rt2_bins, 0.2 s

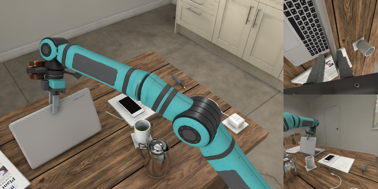R 888 444 190, -29 37 -88, -95 -1 31, 26. Camera 140 590 895, 59 -44 -68, -61 -80 -1

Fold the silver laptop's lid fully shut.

0 146 129 120 128 117 128 185
